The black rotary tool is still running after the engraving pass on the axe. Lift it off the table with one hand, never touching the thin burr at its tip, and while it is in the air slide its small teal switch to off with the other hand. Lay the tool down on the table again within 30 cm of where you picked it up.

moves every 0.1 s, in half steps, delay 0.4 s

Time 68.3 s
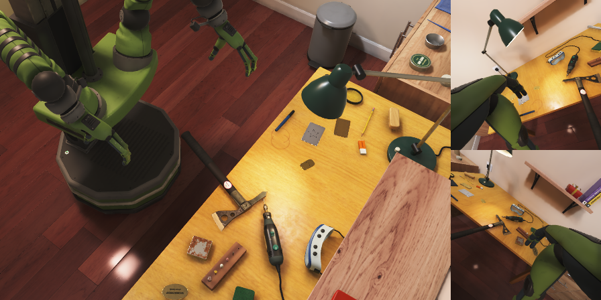C555 R417761429500600500589500455118t515472641i523610644m506610644e327704506 L505756513500600500411500545118t515527641i523390644m506390644e443706612

R499498502 L497498503
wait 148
Li498500500m499510500
Li496500500m498539492
Li494500500m499564467
Li494500500m501562443
Lm502536453
hold
Lm501502491
Lm501501493
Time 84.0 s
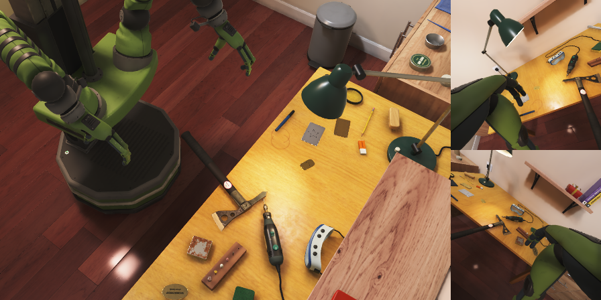C555 R417761429500600500589500455118t515472641i523610644m506610644e327704506 L505756513500600500411500545103t515528641i519390644m504431634e443706612

hold
hold
hold
R503500503t500502501i500498500m500498500 L500500500498502499500
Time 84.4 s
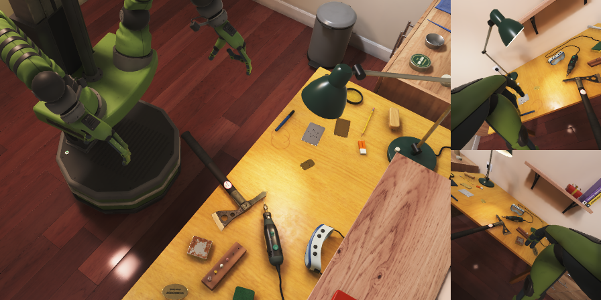C555 R417761429500600500589500455118t515472641i523610644m506610644e327704506 L505756513500600500411500545085t515528641i515390644m506466586e443706612

R511502499497498500500t500507502i500492500m500492500 L501502496500504497500
R532510493494494501500t500507502i500498500m500499500 L503510484499510492500
R554518485490488500500t500516505i499488501m500493500 L504520473500516484500
R581530476486482501500t500504500i500497500m500497500 L509530458501524477500
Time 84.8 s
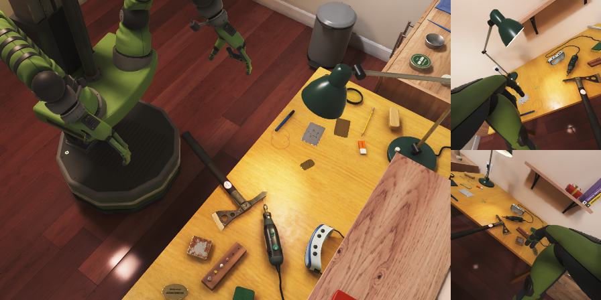C555 R417761429500600500589500455118t515472641i523610644m506610644e327704506 L505756513500600500411500545084t515528641i515390644m507467581e443706612

R602538470483480502500i500496500m500495500 L511538449500530472500
R616544466480478502500t500502500i500497500m500498500 L511542442500534469500
R620546464480476502500t500520503i499485500m500492500 L512546440500536469500
R620544464479476501500t500498499i500500499m500498500 L512544440500538469500
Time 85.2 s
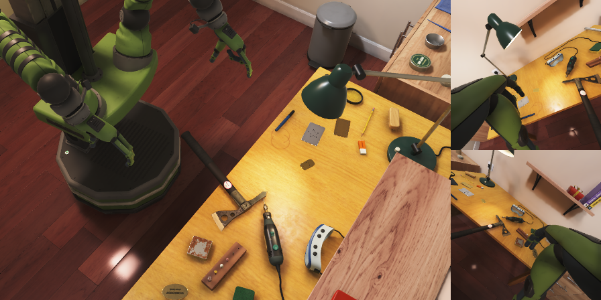C555 R421763427500600498591499457109t515481644i523604644m506606644e329704503 L506758510504600500413504549084t515528641i515390644m507467581e443706612

R623544463479476501500 L512544440500538469500
R623544463479476501500m500503500 L512546440498538467500
R621546462477476502500 L514546442498536467500
R620546464477476502500 L514546442498536467500
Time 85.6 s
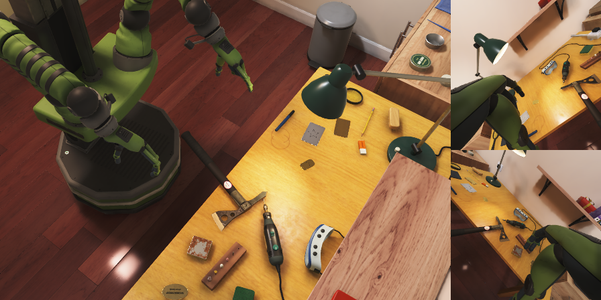C555 R440770420499599487595497470093t515489645i522595644m506600644e340704490 L509765500521598498426517565084t515528641i515390644m507467581e444707608

R619546465479476501500 L516544443500536469500
R611542469482478500500 L513542446498534470500
R599538470483480502500 L512538453499530473500
R594534471483480502500 L510538456499528476500e527522470
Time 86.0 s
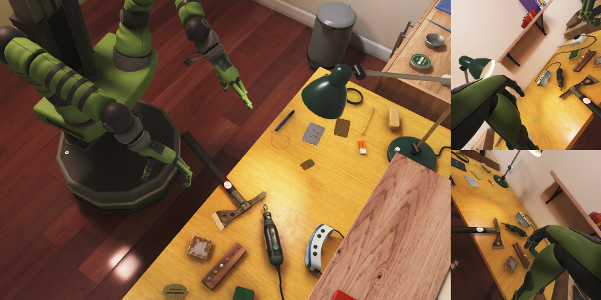C555 R461778413500597476599496484104t515481644i523599643m506600644e355709476 L513772489538592491446530579084t515528641i515390644m507467581e445709603

R594534471482480500500 L511538458500528474500e564534488
R598536469483480499500 L515538456500530474500e594548499
R605540467482480500500 L518540450500532472500
R612544465482478500500 L516540446498536470500
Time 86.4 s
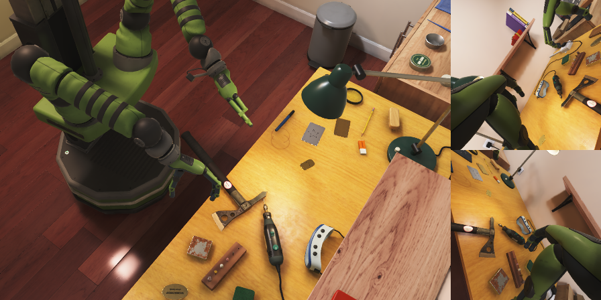C555 R481786406503594465600496498102t515482643i523599643m506600644e371716466 L516780479551584482469537588084t515528641i515390644m507467581e444711595

R617546464480476502500 L516544443498538467500e612584499
R618548462479476501500 L518546443498538467500e620598502
R614550464480478502500 L520544444498538467500e620612502
R607554466482480500500 L520546444498538467500e617628502
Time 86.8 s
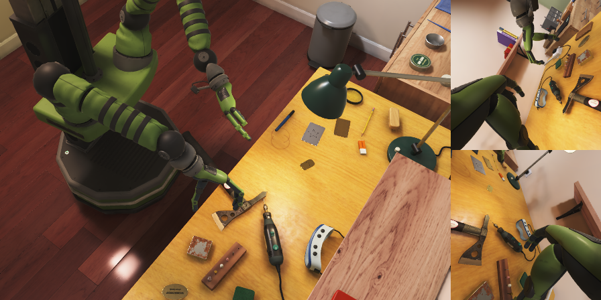C555 R498792400507590457599497510103t515482643i523599643m506600644e385725459 L519787470559576473491540591084t515528641i515390644m507467581e456717593

R594562471487486500500 L520546444498536467500e612646501
R581566473493492499500 L521546445497536469500e602656498
R565564478496496499500 L519538451499532473500e579644495
R551556485 L516532461498528477500e554618490
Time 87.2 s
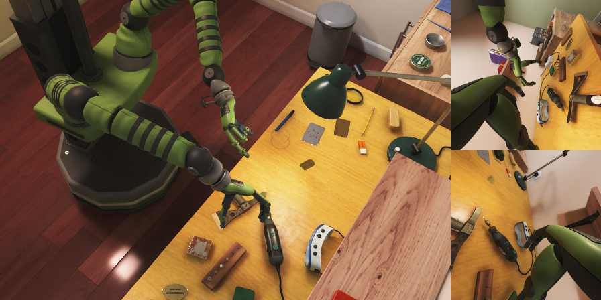C555 R519800393512585448597501524103t515482643i523599643m506600644e403741453 L522794459565564459518539590084t515528641i515390644m507467581e475732593

R532538493 L509520474498518483500e532580490
R517522495 L504512485499512489500
hold
hold
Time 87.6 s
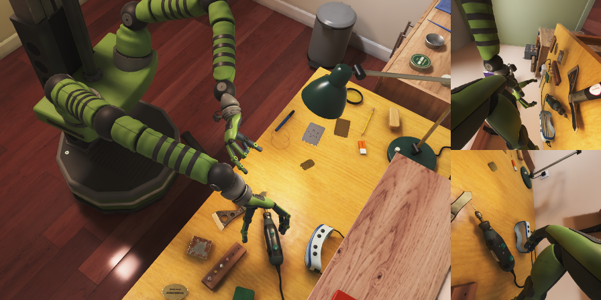C555 R534812387515582445595503530103t515482643i523599643m506600644e419761453 L526802448565552445543533584084t515528641i515390644m507467581e492756592

hold
L499498502
hold
R497498503
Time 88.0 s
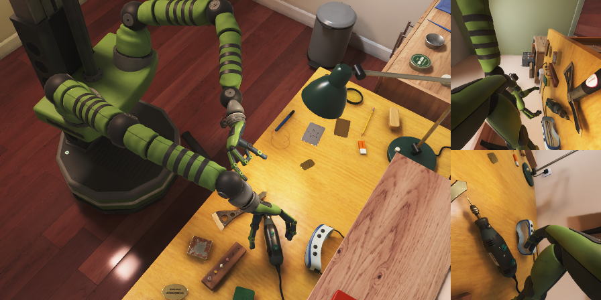C555 R539817386515581444595503530103t515482643i523599643m506600644e425770454 L527804444564547440553530579084t515528641i515390644m507467581e496766591

hold
hold
R496496505 L497496503
hold
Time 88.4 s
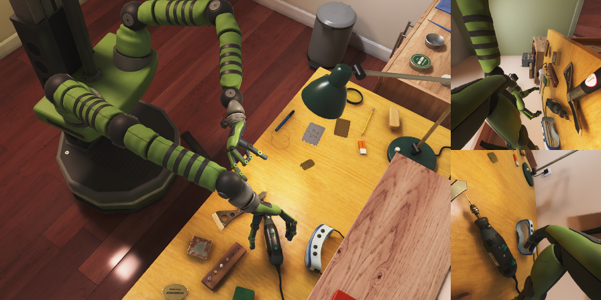C555 R539817386516581444595503530103t515482643i523599643m506600644e425770454 L527805444564547439553530579084t515528641i515390644m507467581e496766591

hold
R496496505
R497496503
hold
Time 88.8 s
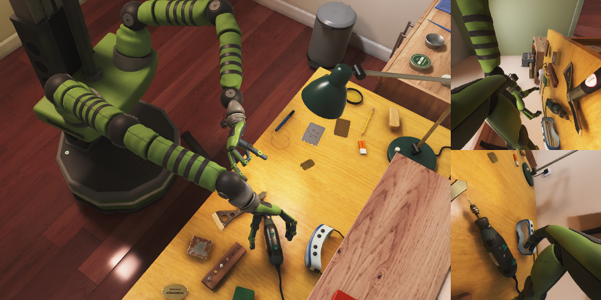C555 R539817386516581444595503530103t515482643i523599643m506600644e425770454 L527805444564547439553530579084t515528641i515390644m507467581e496766591

hold
hold
hold
hold
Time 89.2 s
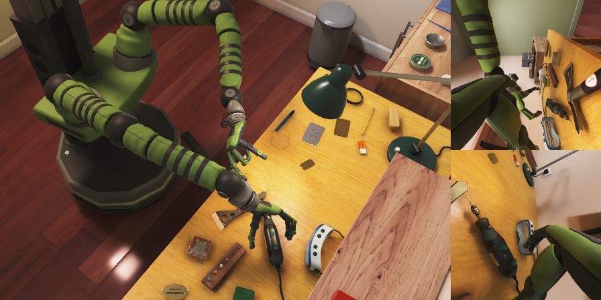C555 R539817386516581444595503530103t515482643i523599643m506600644e424769454 L527804444564547439553530579084t515528641i515390644m507467581e496766591

hold
hold
hold
hold
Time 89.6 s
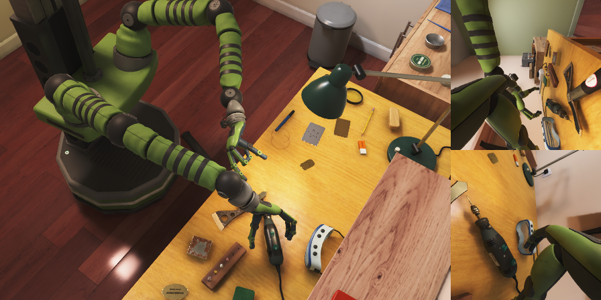C555 R539817386516581444595503530103t515482643i523599643m506600644e424769454 L527804444564547439553530579084t515528641i515390644m507467581e496766591

hold
hold
hold
hold
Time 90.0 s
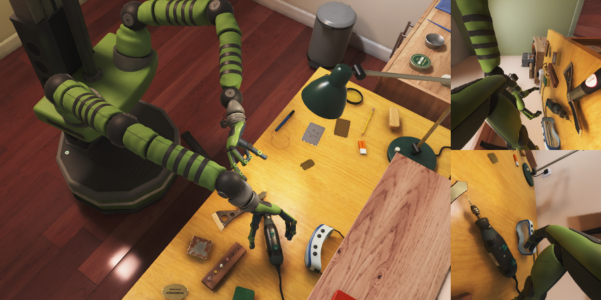C555 R539817386516581444595503530103t515482643i523599643m506600644e424769454 L527804444564547439553530579084t515528641i515390644m507467581e496766591

hold
hold
hold
hold
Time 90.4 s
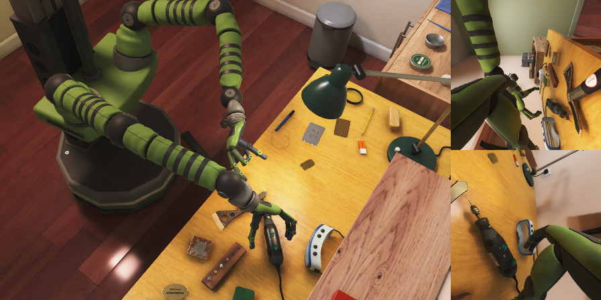C555 R539817386516581444595503530103t515482643i523599643m506600644e424769454 L527804444564547439553530579084t515528641i515390644m507467581e496766591

hold
hold
hold
hold
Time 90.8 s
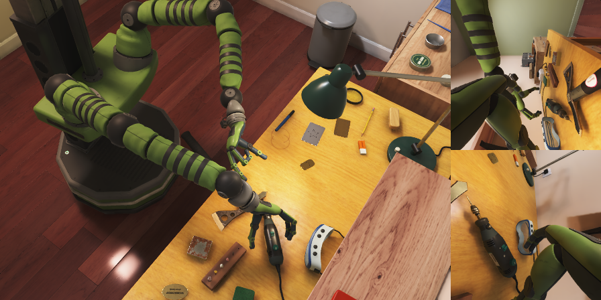C555 R539817386516581444595503530103t515482643i523599643m506600644e424769454 L527804444564547439553530579084t515528641i515390644m507467581e496766591

hold
hold
hold
hold
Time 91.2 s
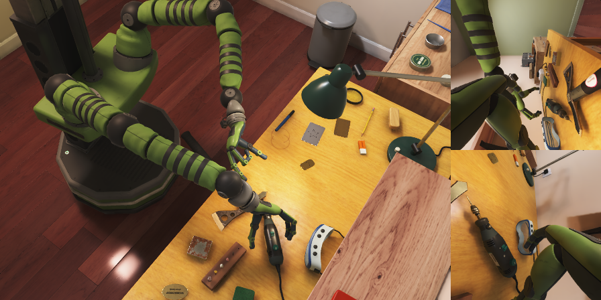C555 R539817386516581444595503530103t515482643i523599643m506600644e424769454 L527804444564547439553530579084t515528641i515390644m507467581e496766591

hold
hold
hold
hold
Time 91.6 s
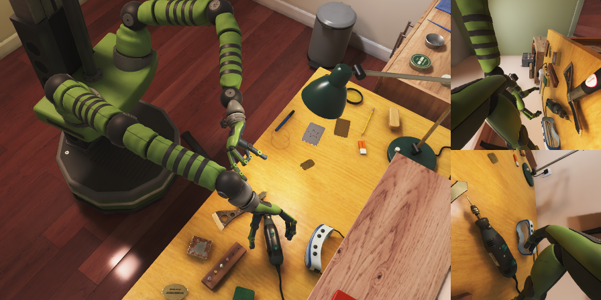C555 R539817386516581444595503530103t515482643i523599643m506600644e424769454 L527804444564547439553530579084t515528641i515390644m507467581e496766591

hold
hold
hold
hold
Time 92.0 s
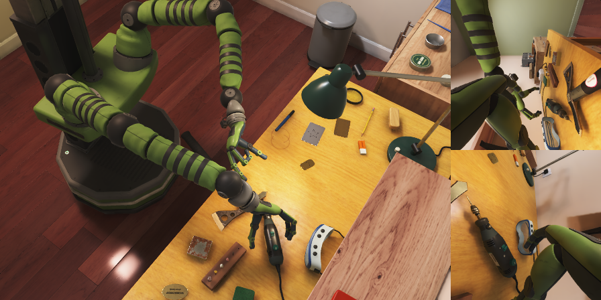C555 R539817386516581444595503530103t515482643i523599643m506600644e424769454 L527804444564547439553530579084t515528641i515390644m507467581e496766591

hold
hold
hold
hold
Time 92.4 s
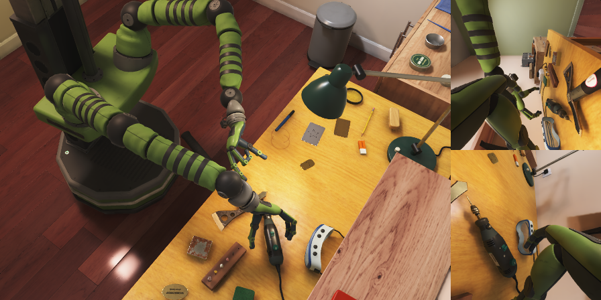C555 R539817386516581444595503530103t515482643i523599643m506600644e424769454 L527804444564547439553530579084t515528641i515390644m507467581e496766591

hold
hold
hold
hold
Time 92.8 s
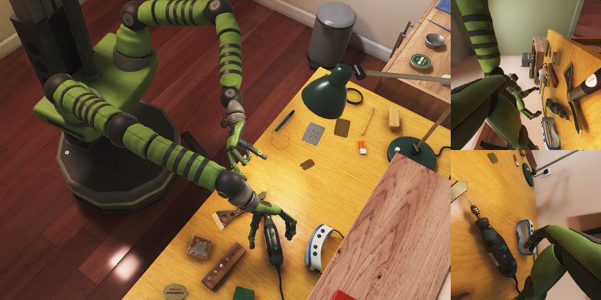C555 R539817386516581444595503530103t515482643i523599643m506600644e424769454 L527804444564547439553530579084t515528641i515390644m507467581e496766591

hold
hold
hold
hold
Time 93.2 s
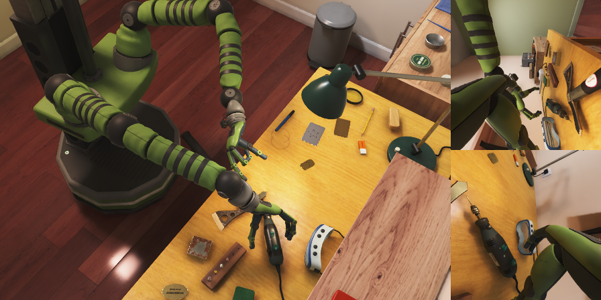C555 R539817386516581444595503530103t515482643i523599643m506600644e424769454 L527804444564547439553530579084t515528641i515390644m507467581e496766591

hold
hold
hold
hold
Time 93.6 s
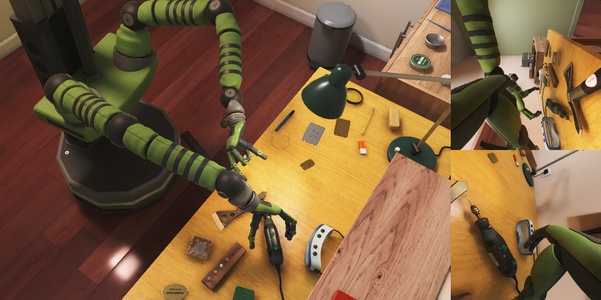C555 R539817386516581444595503530103t515482643i523599643m506600644e424769454 L527804444564547439553530579084t515528641i515390644m507467581e496766591

hold
hold
hold
hold
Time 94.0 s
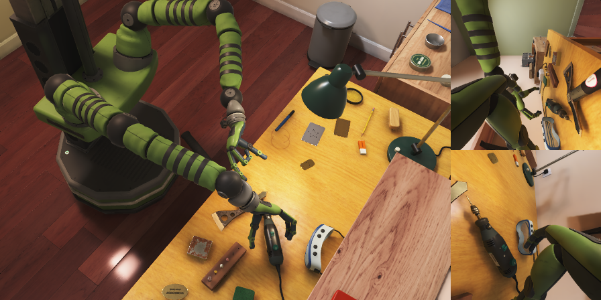C555 R539817386516581444595503530103t515482643i523599643m506600644e424769454 L527804444564547439553530579084t515528641i515390644m507467581e496766591

hold
hold
hold
hold
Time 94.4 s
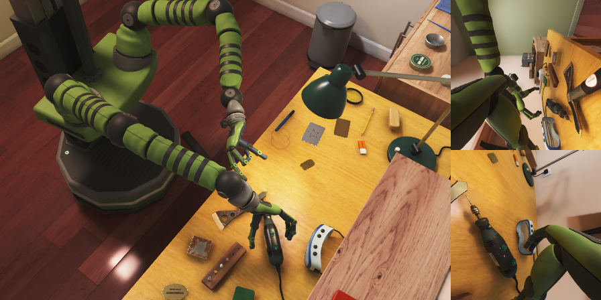C555 R539817386516581444595503530103t515482643i523599643m506600644e424769454 L527804444564547439553530579084t515528641i515390644m507467581e496766591

hold
hold
hold
hold
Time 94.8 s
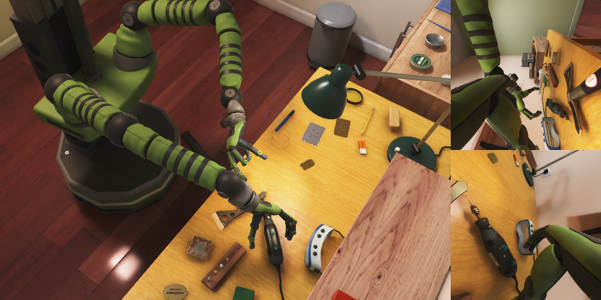C555 R539817386516581444595503530103t515482643i523599643m506600644e424769454 L527804444564547439553530579084t515528641i515390644m507467581e496766591

hold
hold
hold
hold
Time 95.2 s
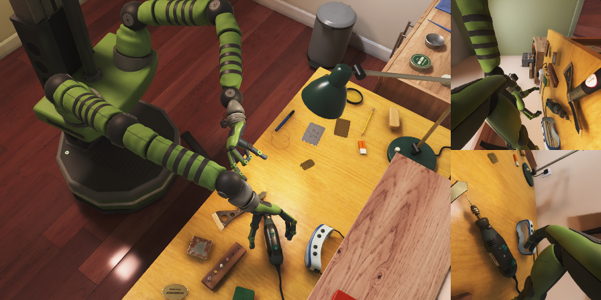C555 R539817386516581444595503530103t515482643i523599643m506600644e424769454 L527804444564547439553530579084t515528641i515390644m507467581e496766591

hold
hold
hold
hold
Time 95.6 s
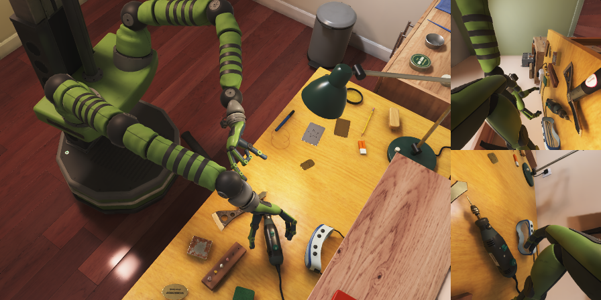C555 R539817386516581444595503530103t515482643i523599643m506600644e424769454 L527804444564547439553530579084t515528641i515390644m507467581e496766591

hold
hold
hold
hold
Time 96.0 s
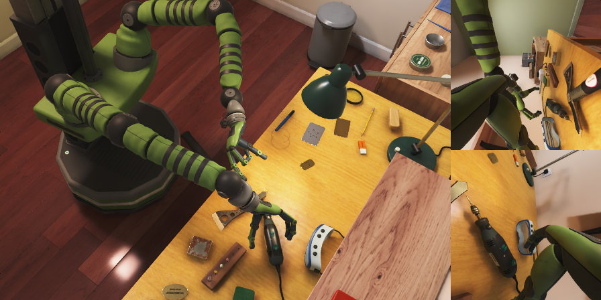C555 R539817386516581444595503530103t515482643i523599643m506600644e424769454 L527804444564547439553530579084t515528641i515390644m507467581e496766591

hold
hold
hold
hold
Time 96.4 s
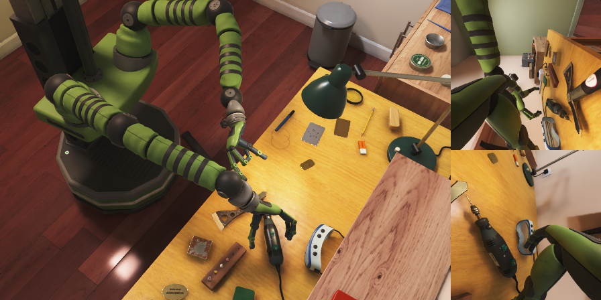C555 R539817386516581444595503530103t515482643i523599643m506600644e424769454 L527804444564547439553530579084t515528641i515390644m507467581e496766591

hold
hold
hold
hold
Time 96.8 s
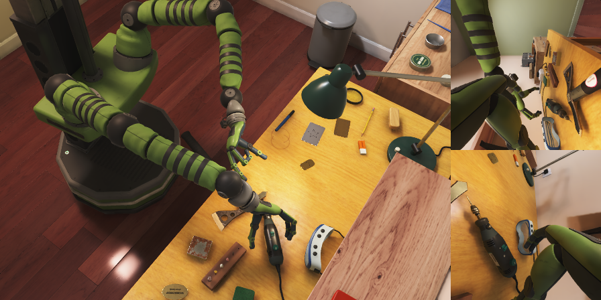C555 R539817386516581444595503530103t515482643i523599643m506600644e424769454 L527804444564547439553530579084t515528641i515390644m507467581e496766591

hold
hold
hold
hold
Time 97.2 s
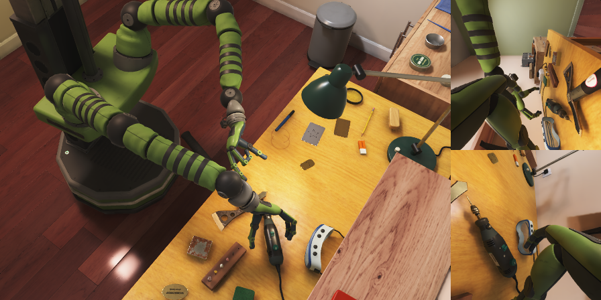C555 R539817386516581444595503530103t515482643i523599643m506600644e424769454 L527804444564547439553530579084t515528641i515390644m507467581e496766591

hold
hold
hold
hold
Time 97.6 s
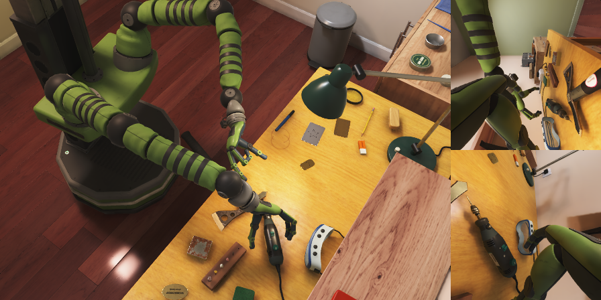C555 R539817386516581444595503530103t515482643i523599643m506600644e424769454 L527804444564547439553530579084t515528641i515390644m507467581e496766591

hold
hold
hold
hold
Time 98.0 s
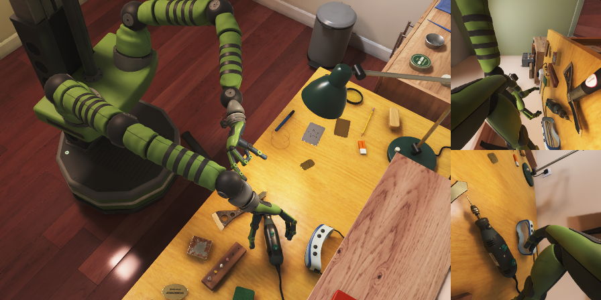C555 R539817386516581444595503530103t515482643i523599643m506600644e424769454 L527804444564547439553530579084t515528641i515390644m507467581e496766591

hold
hold
hold
hold
